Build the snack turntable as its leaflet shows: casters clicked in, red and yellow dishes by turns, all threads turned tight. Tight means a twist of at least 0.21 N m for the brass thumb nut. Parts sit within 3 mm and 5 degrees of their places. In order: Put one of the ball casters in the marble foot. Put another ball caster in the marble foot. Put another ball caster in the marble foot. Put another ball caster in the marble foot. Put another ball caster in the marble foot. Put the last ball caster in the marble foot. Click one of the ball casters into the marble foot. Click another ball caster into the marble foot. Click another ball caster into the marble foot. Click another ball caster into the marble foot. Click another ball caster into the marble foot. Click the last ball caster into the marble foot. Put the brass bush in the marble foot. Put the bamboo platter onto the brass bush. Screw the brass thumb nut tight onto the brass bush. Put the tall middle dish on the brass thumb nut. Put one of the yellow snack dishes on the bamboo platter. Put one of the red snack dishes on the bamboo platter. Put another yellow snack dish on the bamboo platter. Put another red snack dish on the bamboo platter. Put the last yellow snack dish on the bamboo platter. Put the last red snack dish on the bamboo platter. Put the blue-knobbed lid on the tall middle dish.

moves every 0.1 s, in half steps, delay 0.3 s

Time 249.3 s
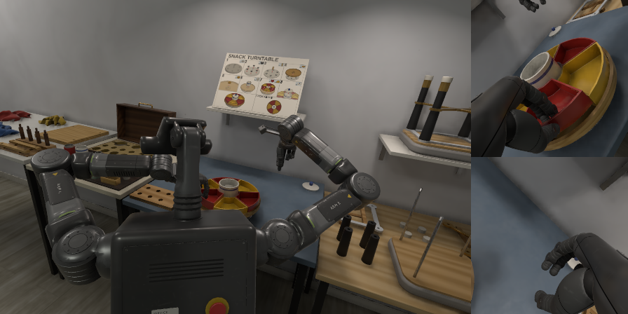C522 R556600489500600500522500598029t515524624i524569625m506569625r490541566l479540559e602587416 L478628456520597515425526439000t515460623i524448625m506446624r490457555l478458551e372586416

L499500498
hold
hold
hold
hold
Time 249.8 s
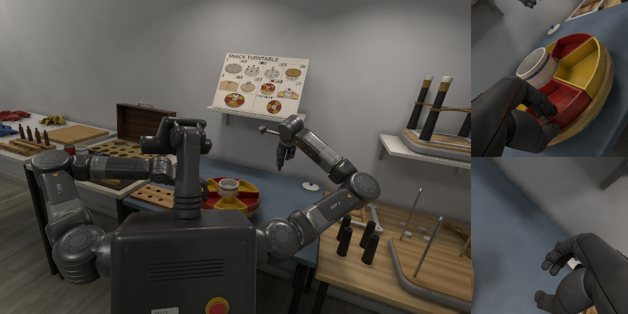C522 R556600489500600500522500598029t515524624i524569625m506569625r490541566l479540559e602586416 L477630456520597516425526439000t515460623i524448625m506446624r490457555l478458551e372586416

L496496499
hold
hold
L499498498
hold
hold
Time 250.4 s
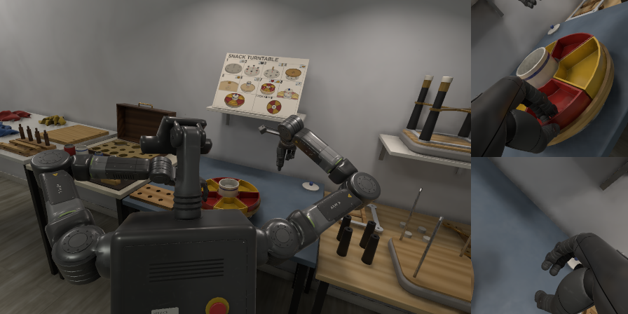C522 R556600489500600500522500598029t515524624i524569625m506569625r490541566l479540559e602586416 L477630456520597516425526439000t515460623i524448625m506446624r490457555l478458551e372586416

R516498510500504500500t500493500i500507500m500507500 L499500498t503480491i497513494m499512493
R534502527500508500500t500488500i500512500m500513500 Lt501500500i500501500m500501500
R558516547500512500500 L499502498t500501500i500499500m500499500
R573530561500514500500 L499502498t500501500i499498500m500498500
R586540569500518500500 Lt500502499i499498499
R591544572502520499500 L499498498t500503500i499498499m500498499
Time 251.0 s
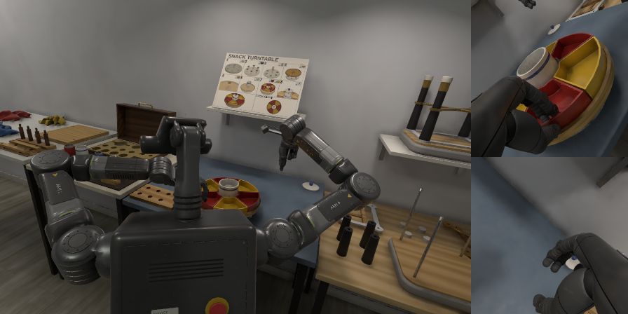C522 R562601494500600499526500597049t515515624i524579625m506579625r490541566l479540559e602587417 L477630456521597516425526439001t515462623i525446626m506445625r490457555l478458551e372586416

R589546572502520499500 L499478498t500510501i500490500m500491500r500501504l500501503
R589550572502518499500 L497454497t500517502i500486500m500485500
R587550571502518500500 L486438497500494500500t500512502m500489501r500502507l501502506
R587552571502520499500 L472440497500488502500t500506500i500494500r500501504l501501503
R587552571502520499500 L441450496497476503500t499500500r500500502
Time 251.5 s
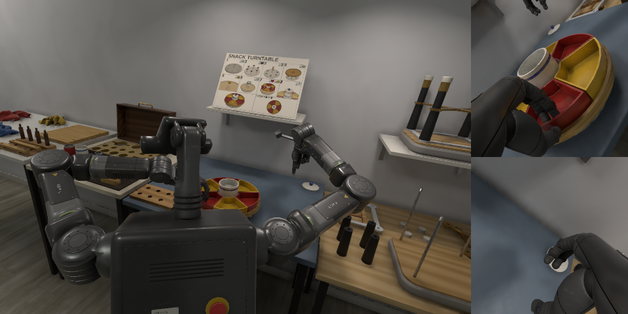C522 R583613511500600499540501592054t515512624i524581625m506582625r490541566l479540559e601591420 L477627456521597516425526439019t515471624i524437625m506436625r490458558l478459553e371584415

R586554571502520499500e463504549 L414460497497468503500t500499500m500501500r500500502l500500502e460476447
R581554565502518499500 L396466497495460505500e448480434
R572550559502516499500 L389470497495458505500r500500502e453486433
R554542546502514499500 L387470497493458504500r500500502l501500502e457492434
R537536532502510499500 L387472497493458504500
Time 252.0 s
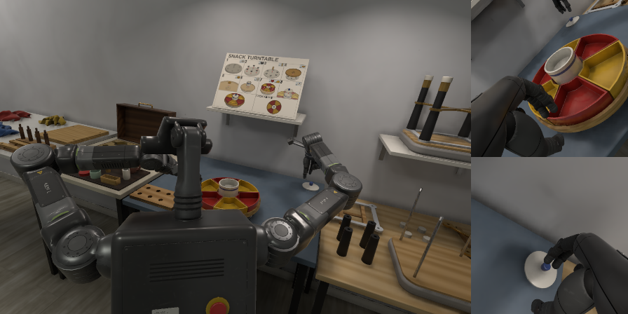C522 R603626528500600499554501584054t515512624i524581625m506582625r490541566l479540559e594593429 L462616456515597517438523425030t515476624i524431625m506431625r490459563l478461557e364578405

R517520515 L387474497493458504500
L387474497493458504500r500501501
L387476497493458504500
L385476498493458502500e477504445
R498496500 L385476498493458502500
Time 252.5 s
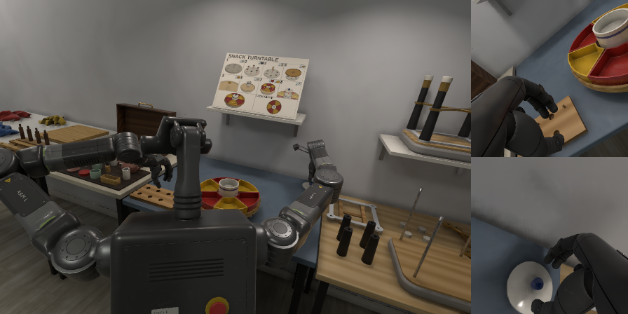C522 R612634535500600500559500581054t515512624i524581625m506582625r490541566l479540559e587595437 L436610455507599515466517407030t515476624i524431625m506431625r490459565l479461559e354578389

L385476498493458502500
L387478499493458502500
L387480499492458500500
L385478498492456500500
L385480498492458500500e492506473
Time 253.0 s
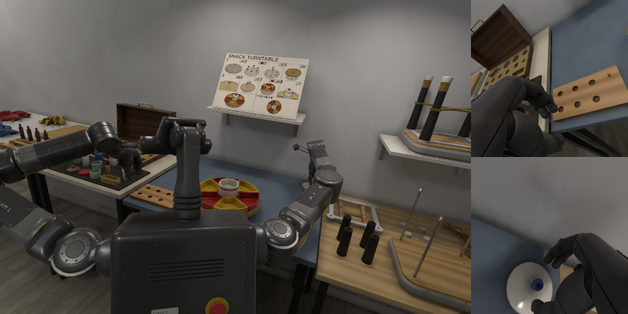C522 R612634535500600500559500581054t515512624i524581625m506582625r490541566l479540559e587595437 L409605455501599511500511401030t515476624i524431625m506431625r490460566l479461559e349581377

L385480498494458500500e494504476
L385484498494458500500e495504480
L389486499494460499500
L395490499494462499500
L416496498494470499500
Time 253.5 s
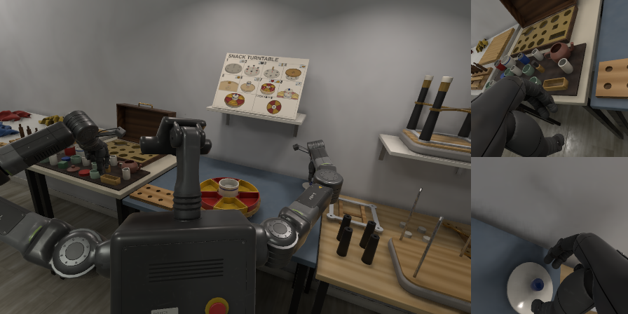C522 R612634535500600500559500581054t515512624i524581625m506582625r490541566l479540559e587595437 L382600455499600504534504406030t515476624i524431625m506431625r490460566l479461559e347583370

L439500497496476499500
L467502498
hold
hold
hold
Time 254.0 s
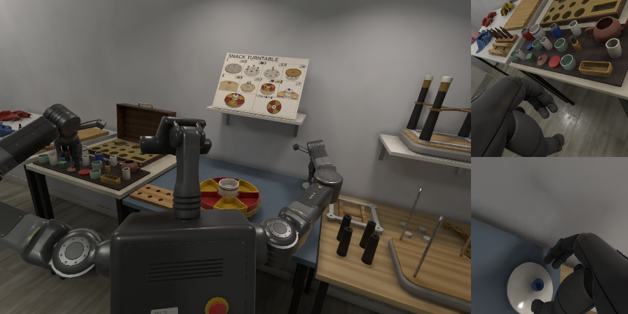C522 R612634535501600500559500581054t515512624i524581625m506582625r490541566l479540559e587595437 L364600455501600500555500416030t515476624i524431625m506431625r490460566l479461559e346585369

hold
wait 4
R502512499500502500500t500506500i500495500m500496500
R504526499500502502500
R502536499m500496500
R500530498t500504500i500496500m500496500
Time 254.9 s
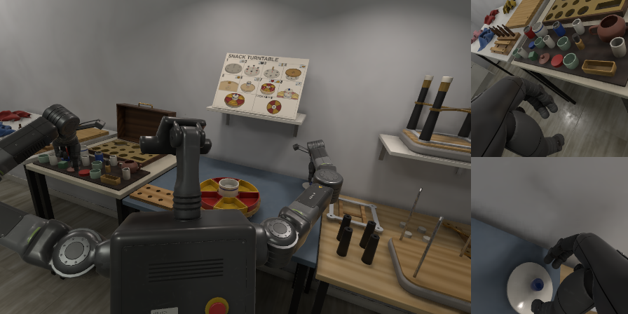C522 R612634535500600500559500580052t515513624i524580625m506581625r490541566l479540559e587595437 L363600455500600500555500416030t515476624i524431625m506431625r490460566l479461559e346585369

R499518496i500496500m500496500
Rt500503500i500496500m500496500
R499498498t500503500i500496500m500496500
Rt500503500i500496500m500496500
Rt500503500i500496500m500496500
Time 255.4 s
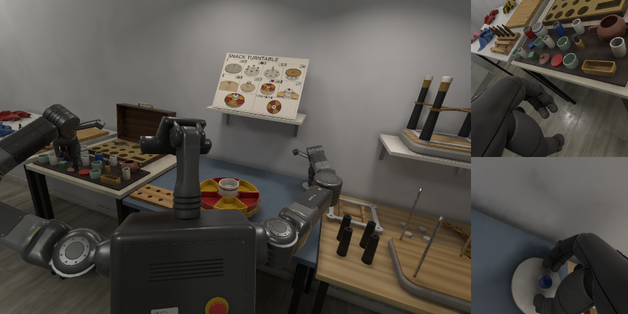C522 R612641535500600500560500580038t515520624i524573625m506574625r490541566l479540559e587598437 L363600455500600500555500416030t515476624i524431625m506431625r490460566l479461559e346585369

Rt500503500i500496500m500496500
Rt500503500i500496500m500496500
Rt499503500i500496500m500496500
Rt499503500i500496500m500496500
Rt500503500i500496500m500496500
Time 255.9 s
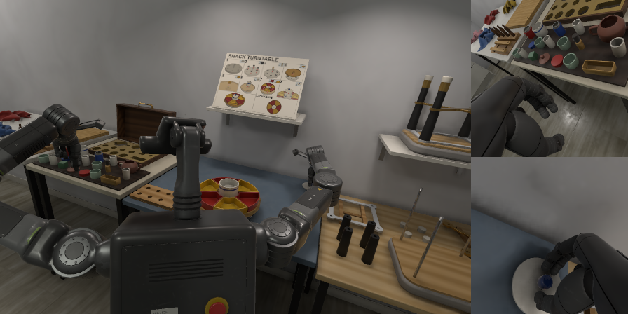C522 R612641535500600500560500580028t516524624i524567625m506568625r490541566l479540559e587598437 L363600455500600500555500416030t515476624i524431625m506431625r490460566l479461559e346585369

Rt500503500i500496500m500496500
Rt500504500i500496500m500496500
Ri500496500m500496500
Rt500504500i500496500m500496500
Rt500499500i500501500m500496500
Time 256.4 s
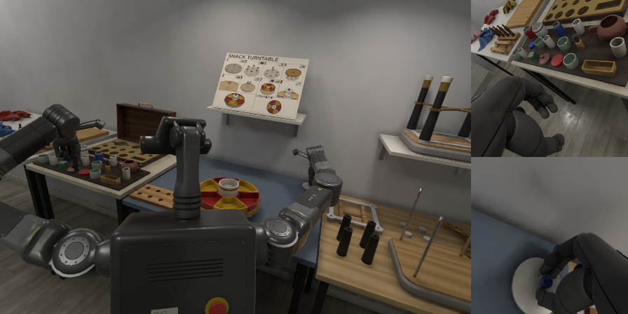C522 R612641535500600500560500580018t515528624i524560625m506562625r490541566l479540559e587598437 L363600455500600500555500416030t515476624i524431625m506431625r490460566l479461559e346585369

Ri500501500m500496500
Rt500502500i500498500m500501500
R499494498t501509498i499495499m500499499r500500499
R493482494500498500500t501513497i499493498m500498498r500500497l500500497
R483466487500496500500t501510497i499495498
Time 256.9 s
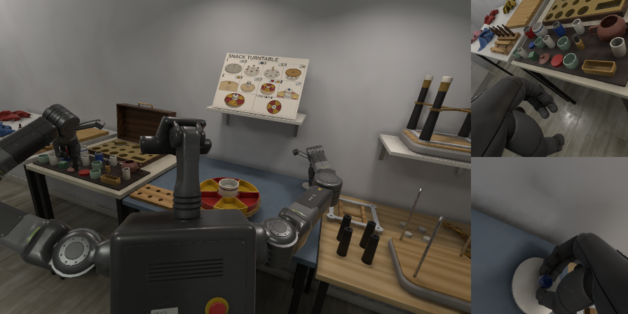C522 R612641535500600500560500580016t515528624i524560626m506558625r490541566l479540559e587598437 L363600455500600500555500416030t515476624i524431625m506431625r490460566l479461559e346585369

R459454475500490500500t501510497i499494498m500496498r500500497
R433452461500486500500t502511497i499493498m499495498r500500497l501501498
R414452450500482500500t502513497m499494498l501501498
R402454445500480500500t502514496i498491497m499493497r500500497l501501498
R399456442500478500500t502516495i498490496l500500498
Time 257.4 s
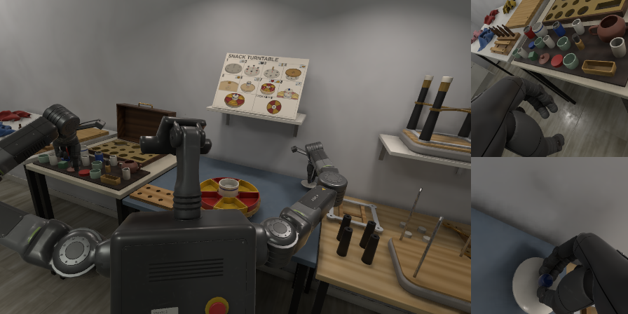C522 R606634532500600500555500583012t515531624i524559626m506558625r490540562l479540556e592595432 L363600455500600500555500416030t515476624i524431625m506431625r490460566l479461559e346585369

R397458442500478500500r500501497l500500498
R397458442500480502500l500500498
R395460443500480502500r500501498
R395460441498478501500
R395462441498478501500r499501499l500501499
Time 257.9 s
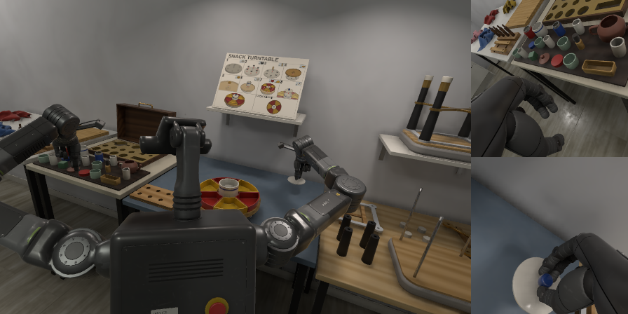C522 R582625519501600501541499591011t515532624i524558625m506557624r490541558l479541552e600594423 L363600455500600500555500416030t515476624i524431625m506431625r490460566l479461559e346585369

R395460441500478502500
R395464443500478500500e492480506
R395464443500478500500e485476509
R395464441498478500500e483472512
R396468439498478501500
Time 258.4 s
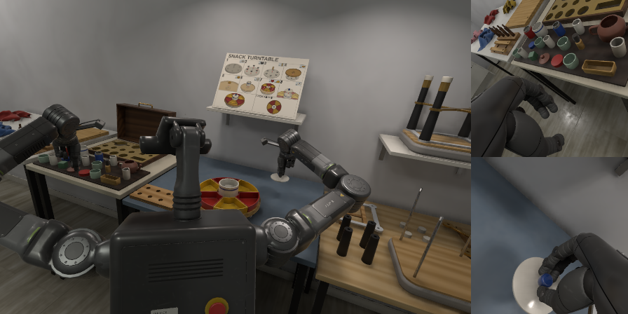C522 R558616505500600501525499597011t515532624i524558625m506557624r490542557l478542551e600591422 L363600455500600500555500416030t515476624i524431625m506431625r490460566l479461559e346585369

R395470443498478501500
R395468443500480502500
R397470442500480500500
R398474440500480500500
R397478442500478502500e458466529
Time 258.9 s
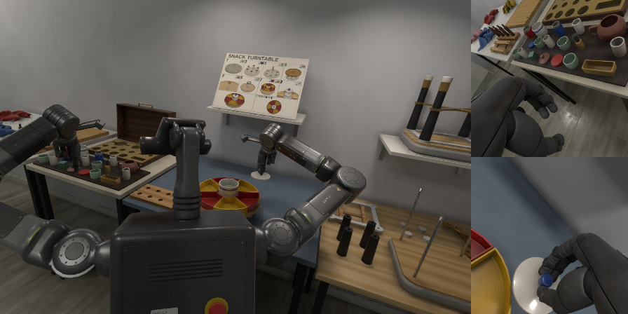C522 R533609492500600500507500600011t515532624i524558625m506557624r490542557l478542551e595585426 L363600455500600500555500416030t515476624i524431625m506431625r490460566l479461559e346585369

R402484445500480502500e456464526
R412490449500482502500
R432504460500486500500
R455514474500490500500
R479514486
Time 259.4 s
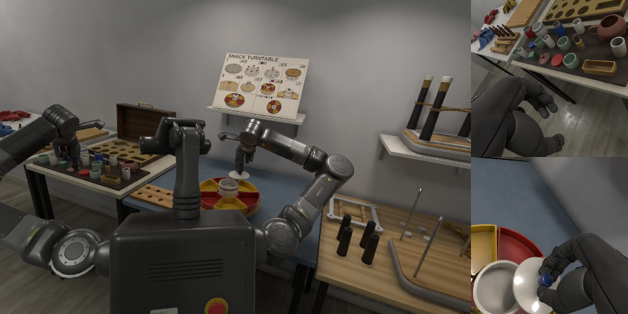C522 R509605479500600500491500600011t515532624i524558625m506557624r490542557l478542551e586577432 L363600455500600500555500416030t515476624i524431625m506431625r490460566l479461559e346585369

R493504494500496502500
hold
hold
hold
R502498499
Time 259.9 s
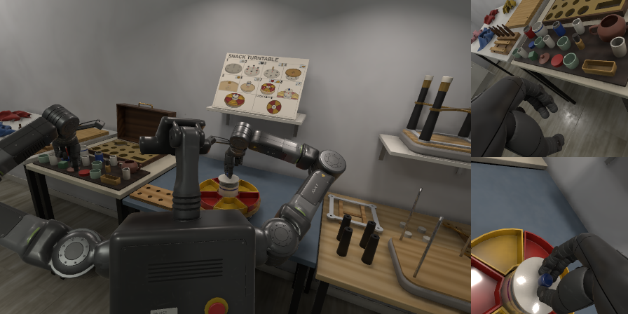C522 R503607475500600500485500599011t515532624i524558625m506557624r490542557l478542551e583577435 L363600455500600500555500416030t515476624i524431625m506431625r490460566l479461559e346585369

hold
R504500499
hold
R504498499
Ri497489496m500495498r500501499
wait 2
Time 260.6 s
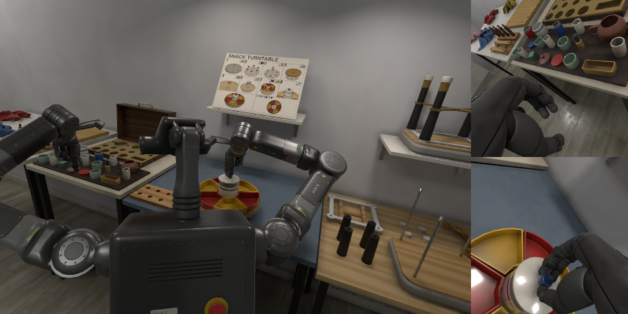C522 R503608475500600500485500599011t515532624i524558625m506557624r490542557l478542551e583577435 L363600455500600500555500416030t515476624i524431625m506431625r490460566l479461559e346585369

R502504499502500500500
R503512497503500503500
R503518497
R502518499
R502514499
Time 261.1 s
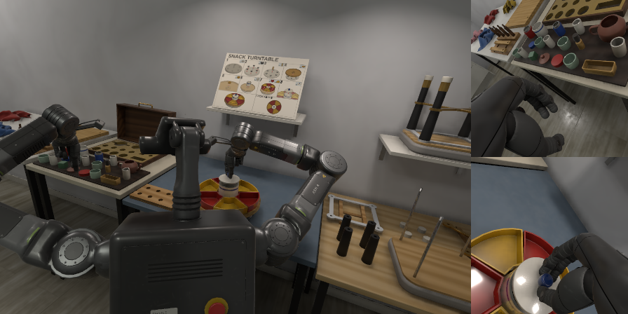C522 R503609475499600501485499599011t515532624i524559626m506557624r490543556l478542551e584578434 L363600455500600500555500416030t515476624i524431625m506431625r490460566l479461559e346585369

R502508499
R502502499
hold
R500498498
hold
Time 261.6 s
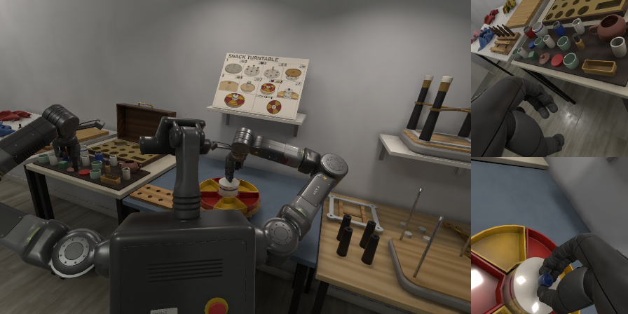C522 R503612475498600501485498599011t515532624i524559626m506557624r490543556l478542551e585580434 L363600455500600500555500416030t515476624i524431625m506431625r490460566l479461559e346585369

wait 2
R502500499t501512497i498492497m500496499
Rt500504499i499497499m500499499
Rt500499500i500501500m500501500
Rt500499500i500501500
R500500498t500498500i500502500m500502500
R500496498t500498500i500502500m500503500
R500478498t501494500i500507500m500508500r500499501l500499501
R504458499t501494500i500508500m500509501r500499502l500498504
R511444505t501497500r500498506l500499503
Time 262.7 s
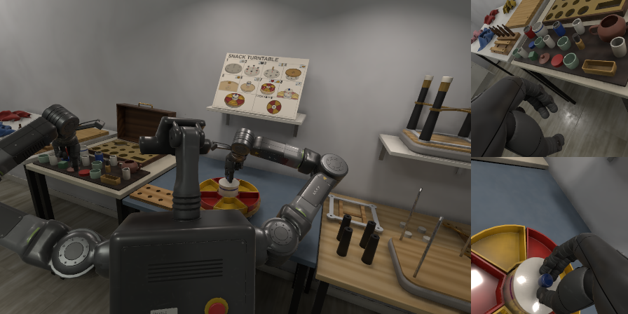C522 R503612475498600501485498599016t514529624i524561626m506559625r490543556l478542551e585580434 L363600455500600500555500416030t515476624i524431625m506431625r490460566l479461559e346585369

R525442516r500499504l501499506
R545446534m501501500r500497504l501499504
R566454549r500498503l501499504e521504482
R580462561r500499503e526508480
R585466564l500500502e525512482
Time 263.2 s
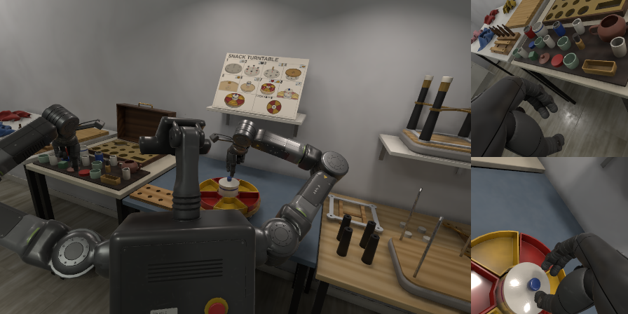C522 R506602477499600501485498599030t515524624i524569626m506569625r490541561l478540556e585577433 L363600455500600500555500416030t515476624i524431625m506431625r490460566l479461559e346585369

R582474561e520512486
R573482555r500501501
R557494543r500501501
R540502530r500501501
R521504515
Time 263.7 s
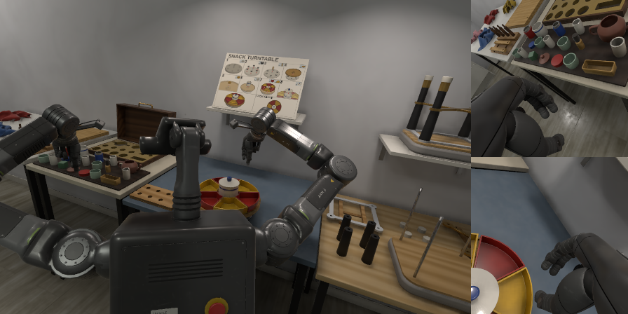C522 R524594492498600501485499599030t515524624i524569626m507569625r490539564l478539560e590580429 L363600455500600500555500416030t515476624i524431625m506431625r490460566l479461559e346585369

Rr500500501
hold
hold
hold
hold
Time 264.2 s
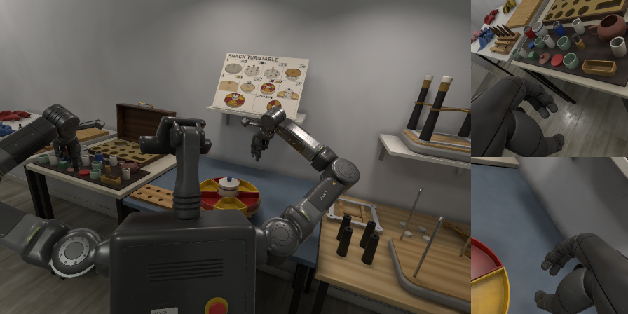C522 R531595498498600501485499599030t515524624i524569626m507569625r490540566l478539560e591581428 L363600455500600500555500416030t515476624i524431625m506431625r490460566l479461559e346585369

hold
hold
R499498498
hold
hold
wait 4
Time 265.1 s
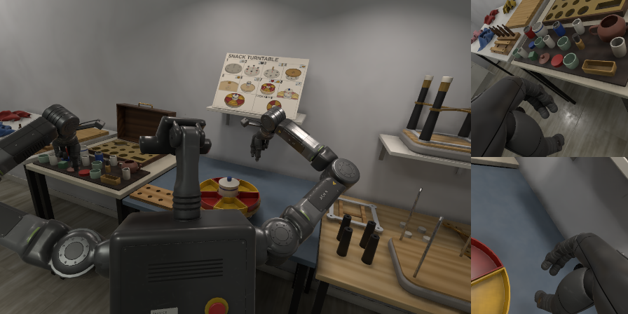C522 R530595497498600501485498599030t515524624i524569626m507569625r490540566l478539560e591581428 L363600455500600500555500416030t515476624i524431625m506431625r490460566l479461559e346585369

hold
hold
hold
hold
hold
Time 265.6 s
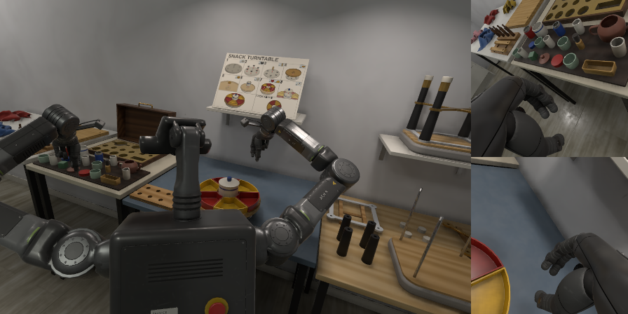C522 R530595497498600501485498599030t515524624i524569626m507569625r490540566l478539560e591581428 L363600455500600500555500416030t515476624i524431625m506431625r490460566l479461559e346585369

hold
hold
hold
hold
hold
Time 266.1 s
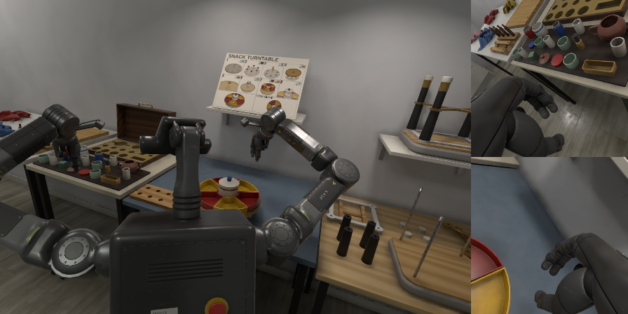C522 R530595497498600501485498599030t515524624i524569626m507569625r490540566l478539560e591581428 L363600455500600500555500416030t515476624i524431625m506431625r490460566l479461559e346585369

done
